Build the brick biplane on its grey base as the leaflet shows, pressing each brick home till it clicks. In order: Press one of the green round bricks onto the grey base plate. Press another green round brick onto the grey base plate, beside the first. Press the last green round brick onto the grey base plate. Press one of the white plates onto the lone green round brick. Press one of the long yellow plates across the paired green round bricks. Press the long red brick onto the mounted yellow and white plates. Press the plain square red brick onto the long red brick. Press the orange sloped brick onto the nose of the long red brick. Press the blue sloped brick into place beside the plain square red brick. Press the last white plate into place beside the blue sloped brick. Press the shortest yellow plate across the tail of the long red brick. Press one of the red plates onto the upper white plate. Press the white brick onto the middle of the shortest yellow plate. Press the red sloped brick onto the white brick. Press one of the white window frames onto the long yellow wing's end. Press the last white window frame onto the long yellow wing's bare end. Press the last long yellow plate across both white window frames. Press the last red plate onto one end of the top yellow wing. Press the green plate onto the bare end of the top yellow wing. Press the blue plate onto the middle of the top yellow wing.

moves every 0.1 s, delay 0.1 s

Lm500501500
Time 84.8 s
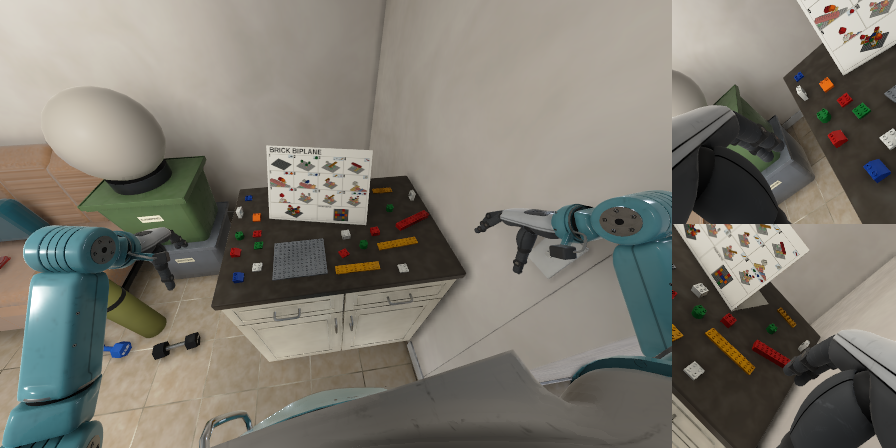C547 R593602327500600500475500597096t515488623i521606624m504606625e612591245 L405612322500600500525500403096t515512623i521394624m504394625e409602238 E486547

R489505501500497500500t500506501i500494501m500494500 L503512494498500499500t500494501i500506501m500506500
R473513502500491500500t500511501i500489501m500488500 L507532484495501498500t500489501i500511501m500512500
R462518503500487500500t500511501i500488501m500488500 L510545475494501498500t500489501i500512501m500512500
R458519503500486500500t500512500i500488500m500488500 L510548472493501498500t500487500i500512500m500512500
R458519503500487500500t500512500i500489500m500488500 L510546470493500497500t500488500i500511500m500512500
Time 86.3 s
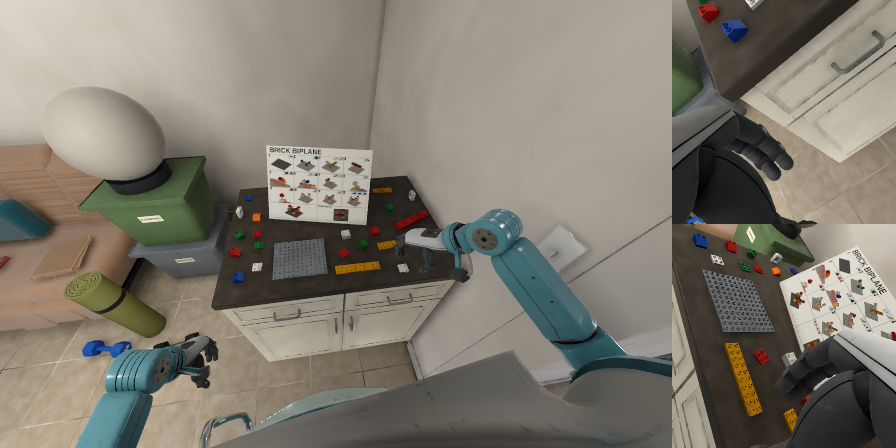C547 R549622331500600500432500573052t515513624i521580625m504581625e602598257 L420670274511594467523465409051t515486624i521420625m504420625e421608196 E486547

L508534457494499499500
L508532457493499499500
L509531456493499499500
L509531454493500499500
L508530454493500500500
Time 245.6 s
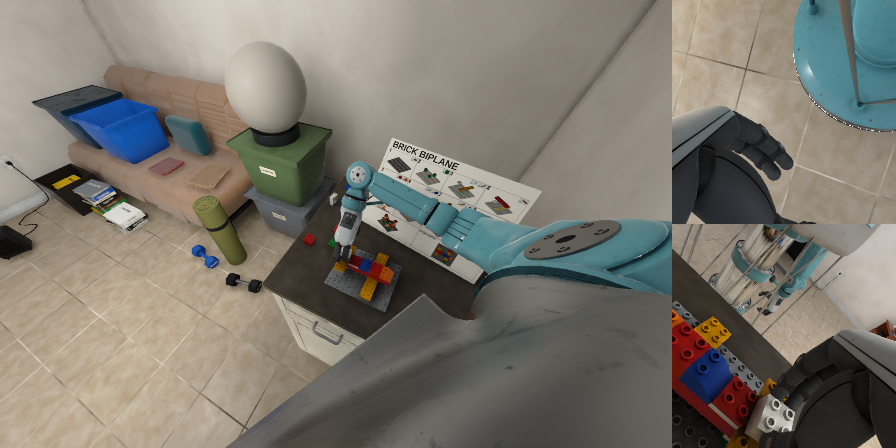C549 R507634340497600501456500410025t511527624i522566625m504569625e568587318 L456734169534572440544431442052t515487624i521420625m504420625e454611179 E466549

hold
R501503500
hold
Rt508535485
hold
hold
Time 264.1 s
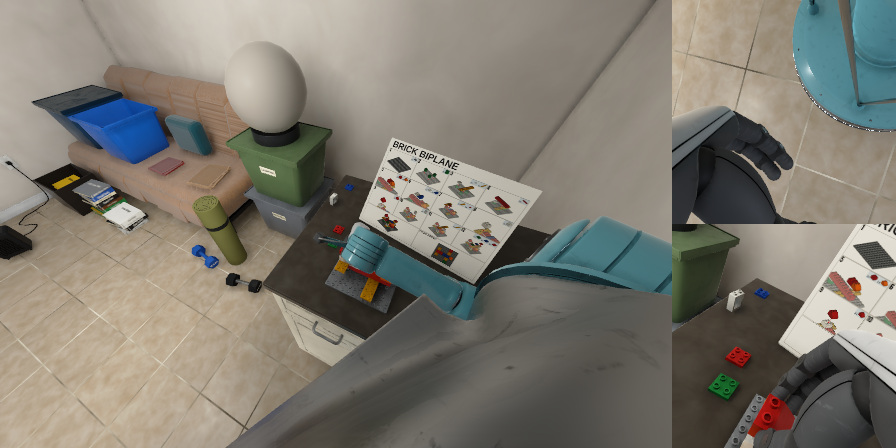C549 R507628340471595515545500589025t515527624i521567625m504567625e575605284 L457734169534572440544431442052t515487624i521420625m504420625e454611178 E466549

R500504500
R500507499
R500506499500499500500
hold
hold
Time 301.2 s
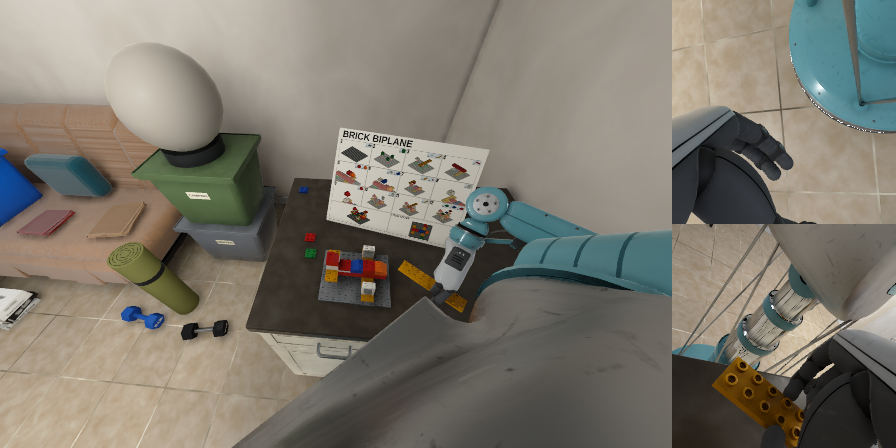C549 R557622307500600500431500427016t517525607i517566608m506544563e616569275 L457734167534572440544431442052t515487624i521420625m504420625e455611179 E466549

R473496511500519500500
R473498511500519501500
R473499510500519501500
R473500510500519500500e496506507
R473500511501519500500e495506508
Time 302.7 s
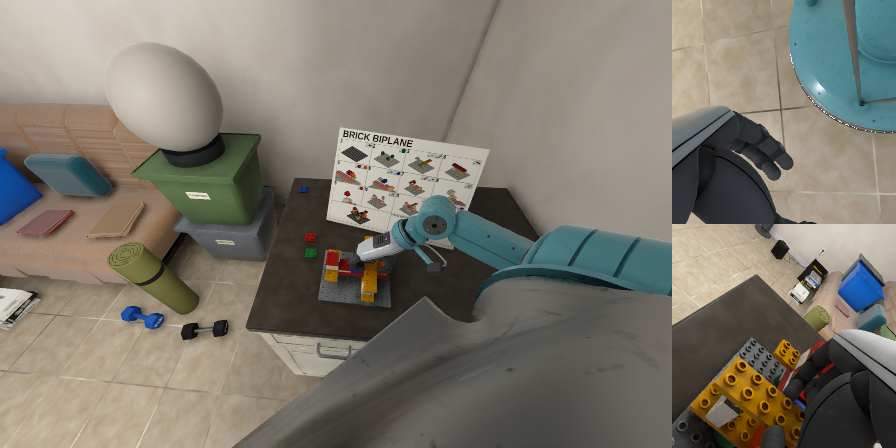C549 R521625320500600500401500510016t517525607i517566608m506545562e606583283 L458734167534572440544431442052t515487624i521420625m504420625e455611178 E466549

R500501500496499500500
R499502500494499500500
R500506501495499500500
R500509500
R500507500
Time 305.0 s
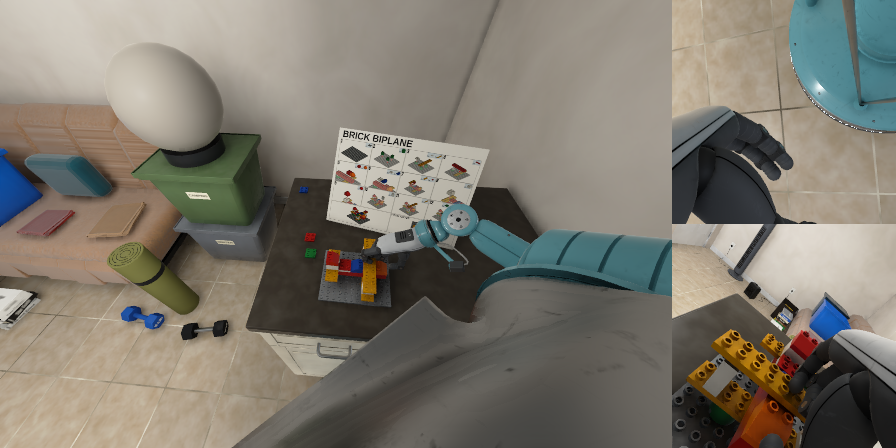C549 R528627326475597497403476509027t517518606i517576606m506543574e608584273 L458734167534572440544431442052t515487624i521420625m504420625e455611178 E466549

R500511499
R500513499i499501503
R500514499
R500513499i499502505
R501513499
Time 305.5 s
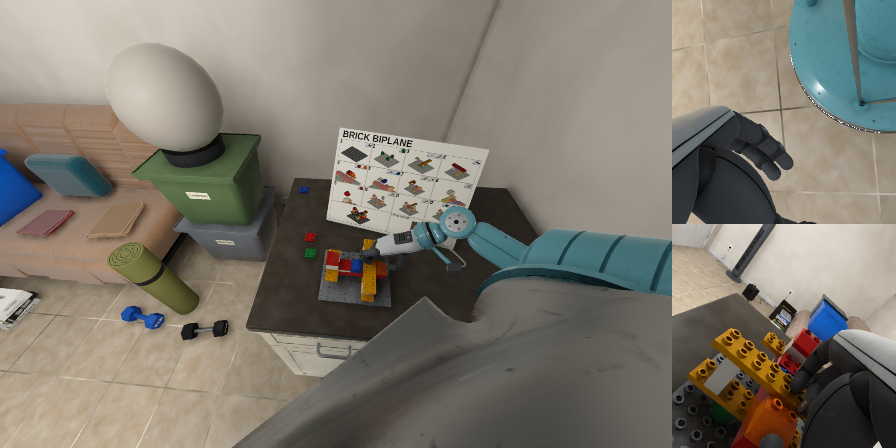C548 R527629326474596497404474509027t517518606i517575604m506543574e607585273 L457734168534572440544431442052t515487624i521420625m504420625e455611179 E466549

R501513499i498503507
Ri498504507
Ri498504508
hold
R501514499i498505509
R501515499i498506509
R501516499i498507509
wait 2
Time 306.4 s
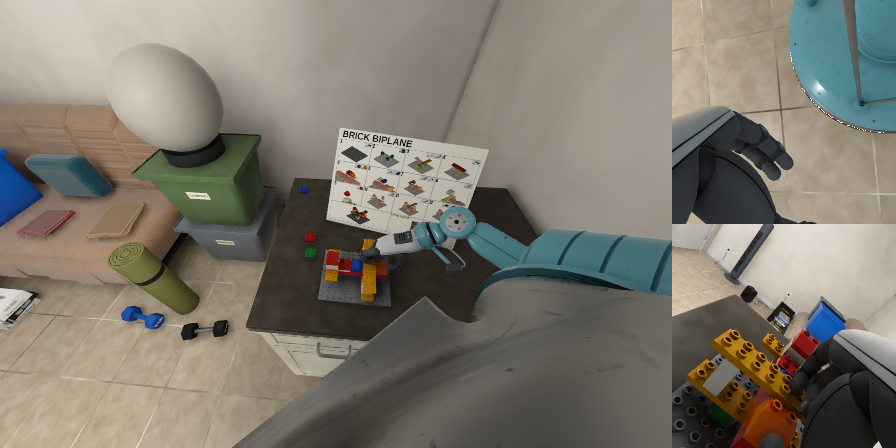C548 R527629326473596497404473508026t517518606i517574605m506543574e607585273 L457734168534573440544431442052t515487624i521420625m504420625e455611179 E466549

R501508499500500498500
R501499500500500499500
R500494500
R496489501i498506504
R487484508500500497500i499502500
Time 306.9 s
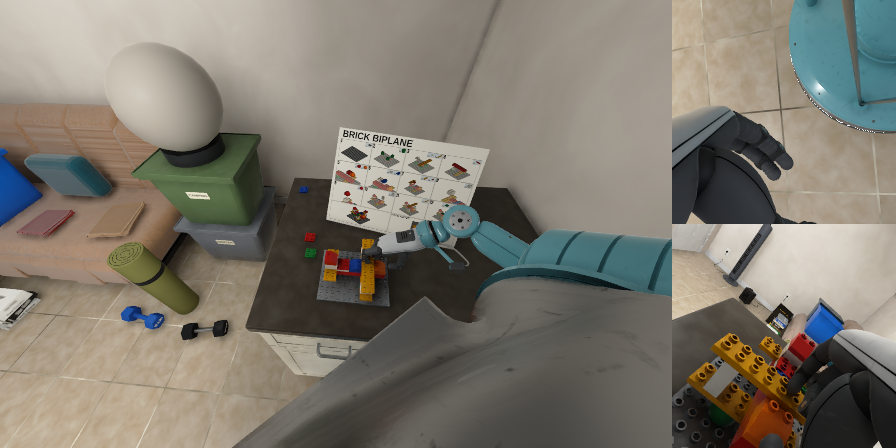C549 R527626325472596497404473509029t517518606i515580613m506543574e608584272 L458734167534572440544431442052t515487624i521420625m504420625e455611178 E466549

R478482517500500496500i501497496
R468489525501500494500i501495494
R461496529501500494500e476505551
R459499531501501495500i501498498e467509548
R458499531501501495500e461511543
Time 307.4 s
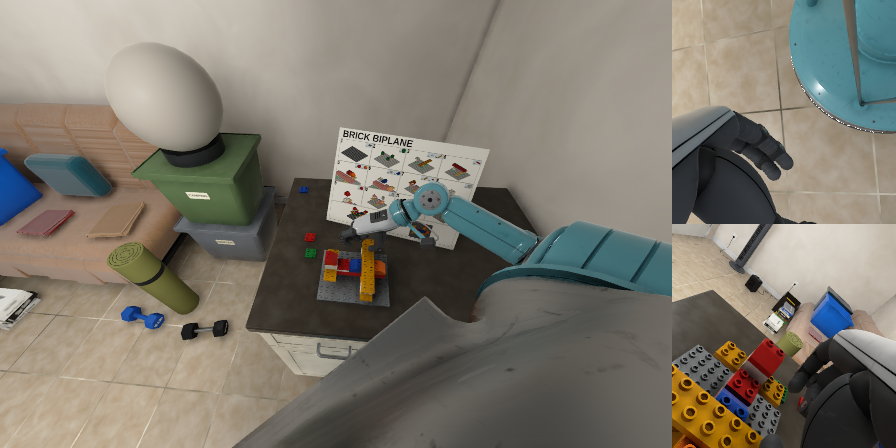C549 R511621338482598498402482509028t517518606i516577608m506543574e598585296 L458734167534572440544431442052t515487624i521420625m504420625e455611178 E466549

R458500531501501495500e455511539
R458500531501501495500e451511535
R458502530501501495500
R459506529501501495500
R462516528501500494500
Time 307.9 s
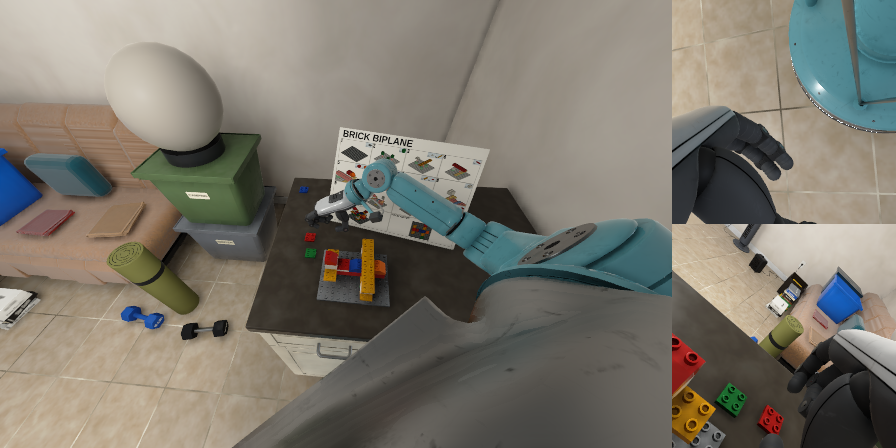C549 R489622354492600499401492510027t517518606i516576608m506543574e573590313 L458734167534572440544431442052t515487624i521420625m504420625e455611178 E466549

R467527525501500494500
R477535517501501495500
R487536509501501497500
R495523503501500498500
R499509501
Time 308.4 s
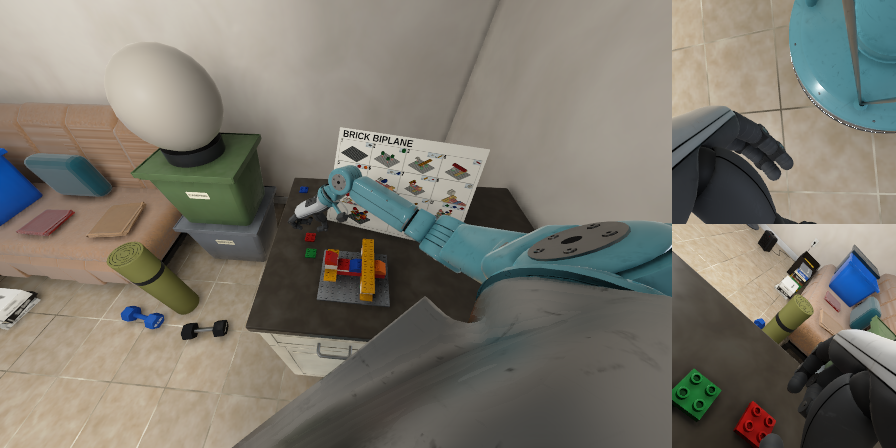C549 R479636362500600499401500510027t517518606i516576608m506543574e558591317 L458734167534572440544431442052t515487624i521420625m504420625e455611178 E466549

hold
hold
R500512500501501501500
R500522500
R500522499
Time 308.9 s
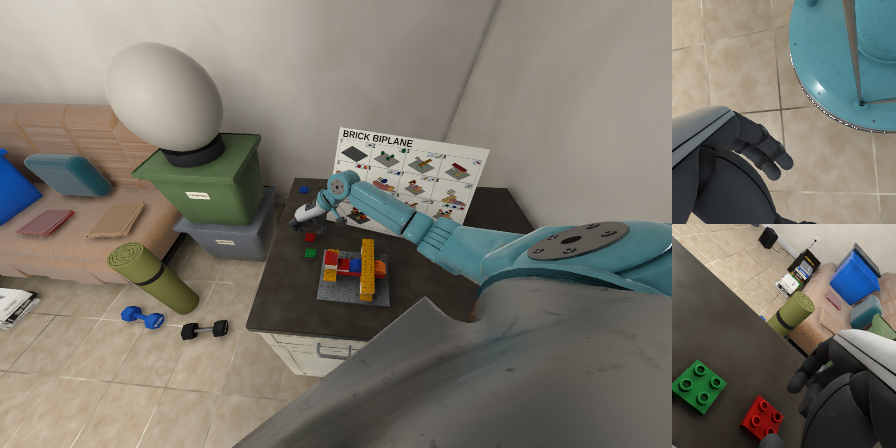C549 R479642362500600500401500511027t517518606i516576608m506543574e556593315 L458734167534572440544431442052t515487624i521420625m504420625e455611178 E466549

R499515499
R500508499
R500503500
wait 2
Rt500505500i500495500
Rt501511500i501489500
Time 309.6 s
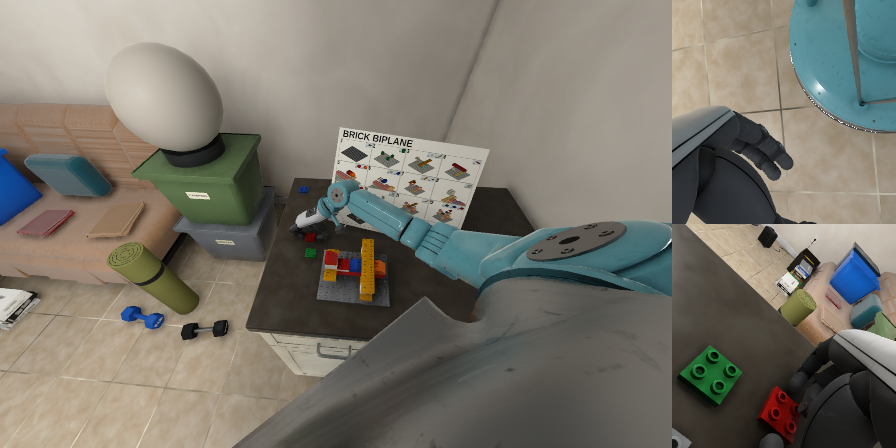C549 R478645362499600501401499511027t517518606i517576607m506543574e556593315 L458734167534572440544431442052t515487624i521420625m504420625e455611178 E466549

Rt501511500i501488500
Rt501508500i500495500
Rt500499500
R501502500t500499499i501496498m500500498
Rt500502498i502492497m500500497
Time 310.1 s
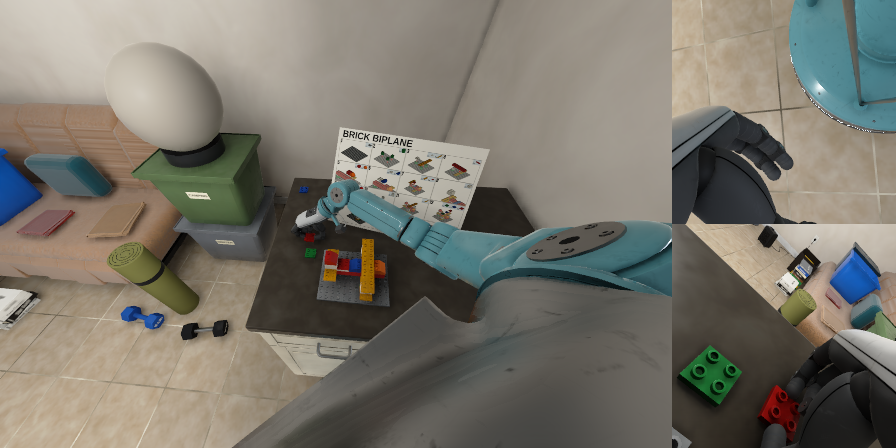C549 R478645362499600501401499511016t517526607i517568608m506543574e556593315 L457734167534572440544431442052t515487624i521420625m504420625e455611178 E466549

Rt500505498i501491497m500500497
R501496500t501509498i502490497m500500497
R501487500i501489496m500500497
R503473499t501510496i502489496m500500497
R508462496t500510496m500500497
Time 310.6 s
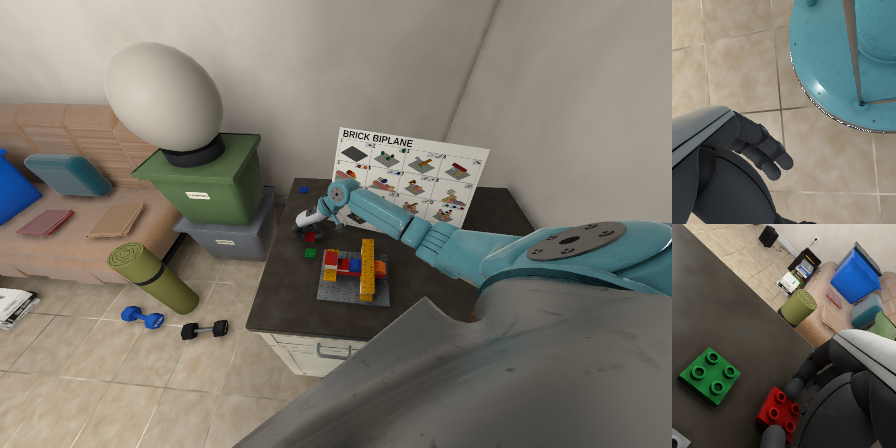C549 R479642362500600501401500511016t517524607i517566607m506544569e558592315 L458734167534572440544431442052t515487624i521420625m504420625e455611178 E466549

R516458493
R525459489m500500497
R534465485499499500500
R541474481m500500497
R546484480
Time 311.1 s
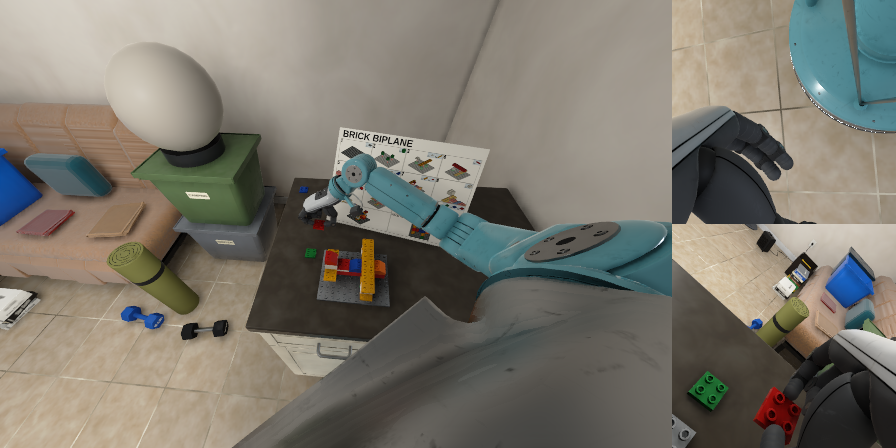C549 R491622357499600501401499510016t517525607i518567608m506544565e575587315 L458734167534572440544431442052t515487624i521420625m504420625e455611178 E466549

R548493479
R549498479m500501499e548484476
R549500478e546481473
R542505481
R531514486
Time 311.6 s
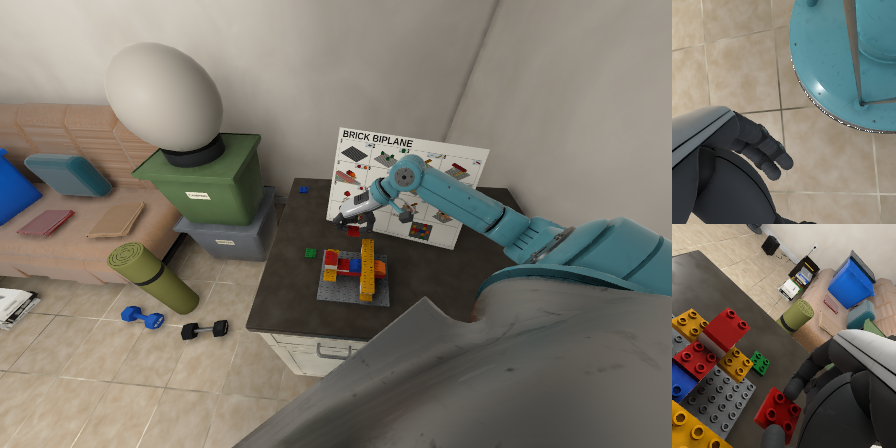C549 R514619347499600501401499510016t517525607i518567608m506544563e596580305 L457734167534572440544431442052t515487624i521420625m504420625e455611178 E466549

R518515492
R508509497
R502503500500499499500
hold
hold
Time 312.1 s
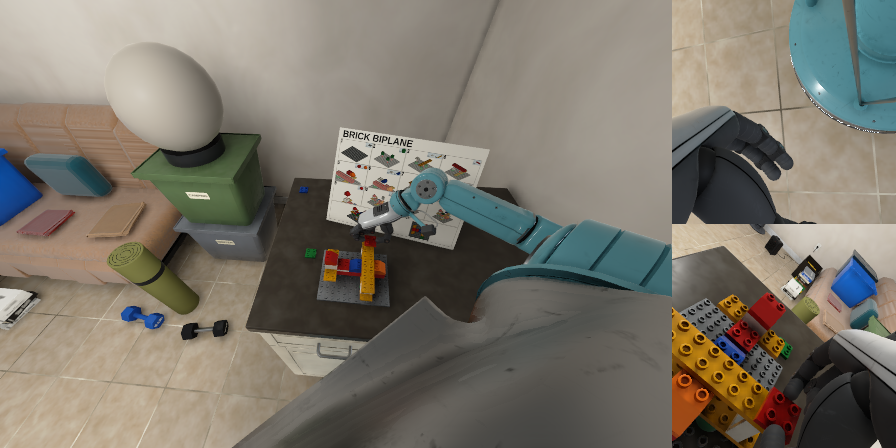C549 R523623343500600500400500509016t517525607i518567608m506545563e603577299 L458734167534572440544431442052t515487624i521420625m504420625e455611178 E466549

R497501500495500497500
R495501501491500494500
R496502502493500495500
R499503501
R500505499
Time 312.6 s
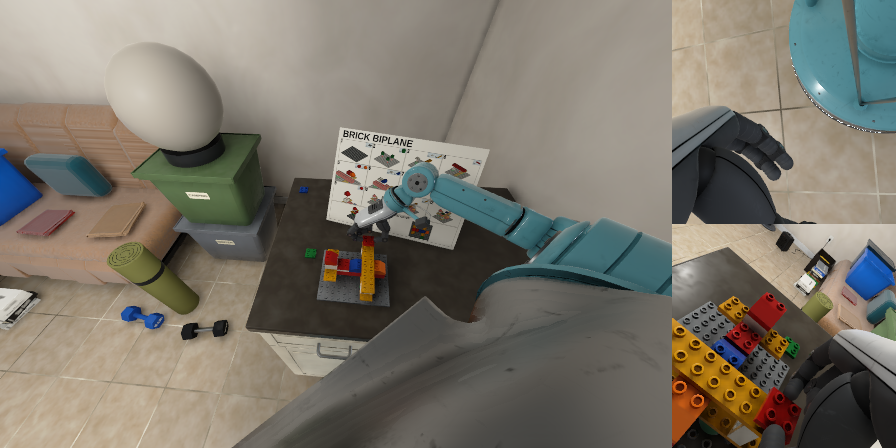C549 R522624343506600492401506509016t517525607i518567608m506545563e600577304 L458734167534572440544431442052t515487624i521420625m504420625e455611178 E466549

R500505499
R500504500
hold
hold
R500502500t500507497i501492497
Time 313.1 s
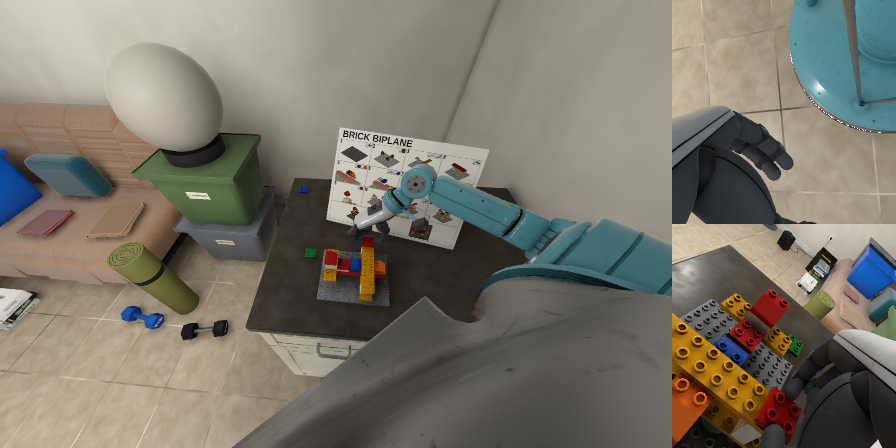C549 R522625343506600492401506509016t517525607i518567608m506545563e599578304 L457734167534572440544431442052t515487624i521420625m504420625e455611178 E466549

R499500500t500502499i500497499
Rt500499500i500501500
R500499500t500498500
R500495500t500497500i500502500
R498492500500500499500t500497500i500503500
R486496500499500492500t499495500i499507500m500500502
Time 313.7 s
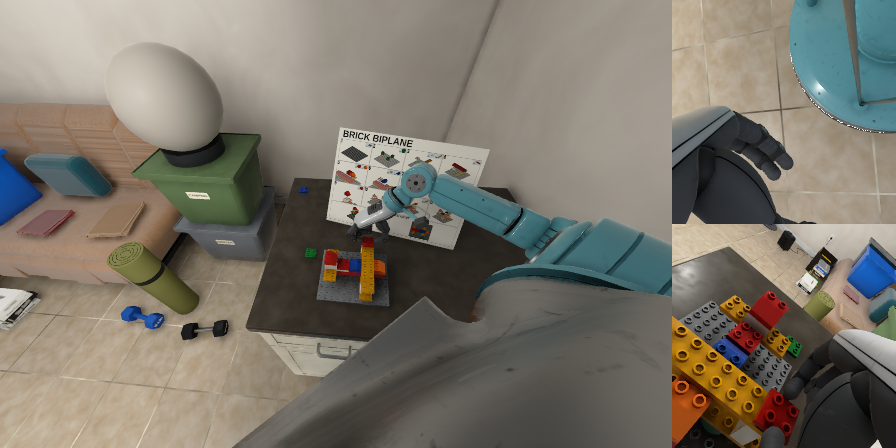C549 R521623343506599492401507509020t517522607i518569608m506545563e599577304 L457734167534572440544431442052t515487624i521420625m504420625e455611178 E466549

R476502501499500486500t499495500i499508500m500499506
R480505502499500489500m500498507
R492507501t499499499m500499507
R500507499m500500505
R502507499m500501504
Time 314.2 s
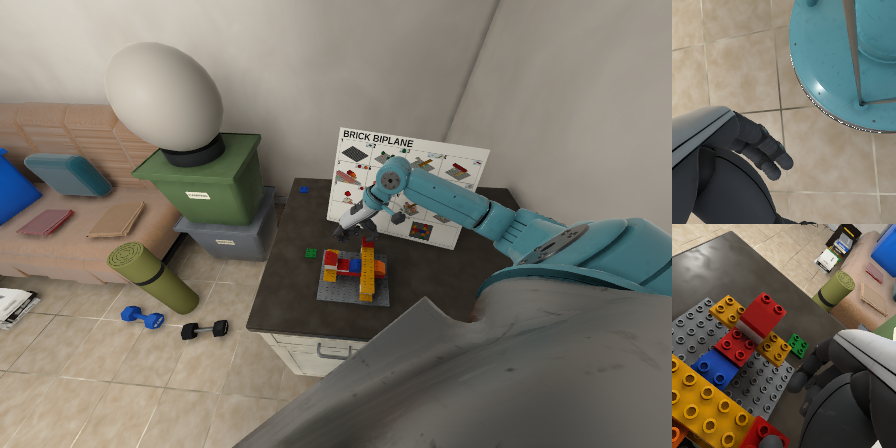C549 R515625343520598490403521509027t516518606i517576608m506543572e589580311 L457734167534572440544431442052t515487624i521420625m504420625e455611178 E466549

R501508499
R501509499
R501510499
R501512499t501499501
hold
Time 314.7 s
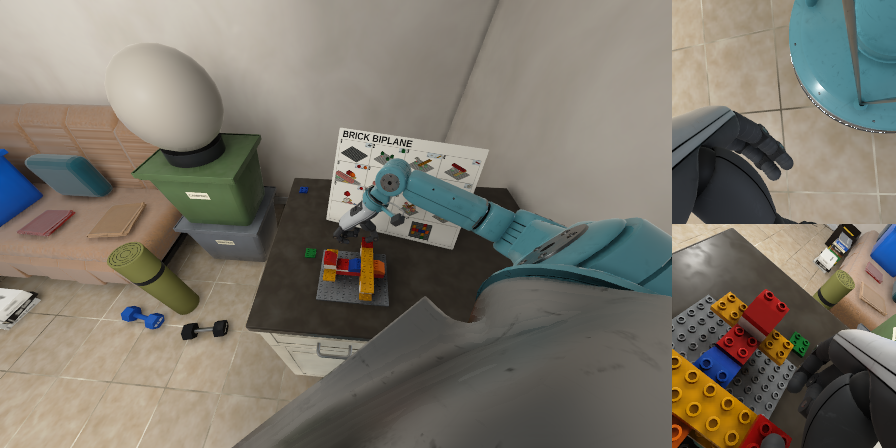C548 R515626343520598491403521509027t516518606i517576608m506544574e589581312 L457734168534573440544431442052t515487624i521420625m504420625e455611179 E466549

hold
hold
hold
R501505499499500501500t499498501
R500499500500500500500
R499492500
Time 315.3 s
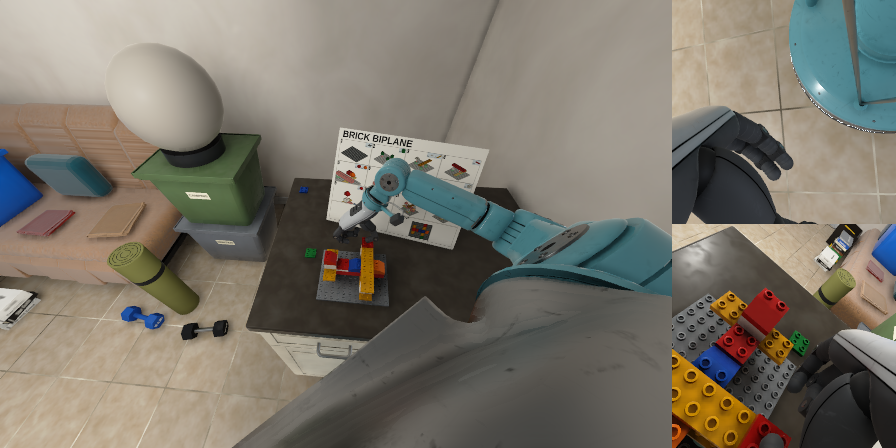C549 R515626343521597491403522509028t516518607i517576608m506544574e589581312 L458734167534572440544431442052t515487624i521420625m504420625e455611178 E466549

R499485500500499501500
R496482500500493502500t500501500
R492484501501487502500t500501499
R487490501501483502500
R483495501500482503500
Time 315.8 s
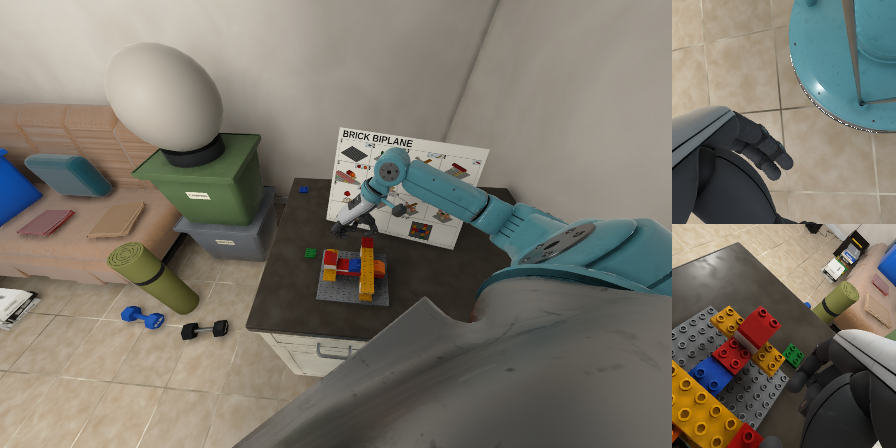C549 R513619343521598494402521500028t516517607i517576608m506544574e588579314 L458734167534572440544431442052t515487624i521420625m504420625e455611178 E466549

R481498500500481503500
R481500501500482503500
R481500501500482503500
R481500501500482503500
R481500501500482502500
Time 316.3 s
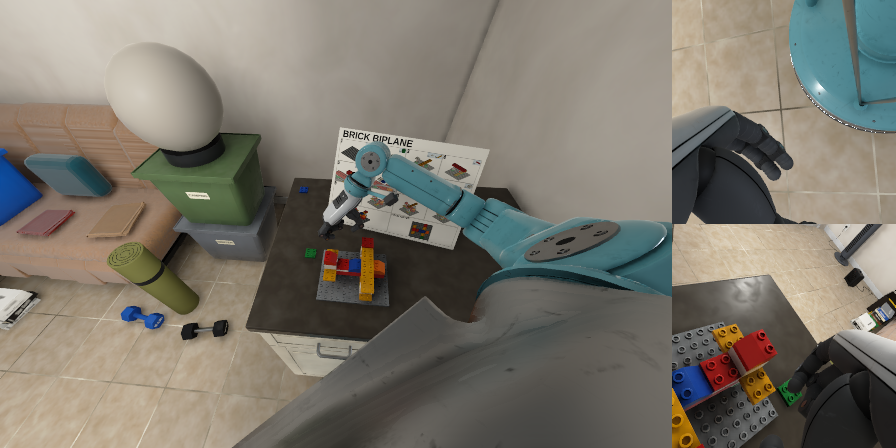C549 R503618344516599501408515464028t516517606i517576608m506544574e574581320 L457734167534572440544431442052t515487624i521420625m504420625e455611178 E466549

R481500502500482502500
R482501502500481503500
R482503501499481503500
R482505501499482502500
R483506502499482502500
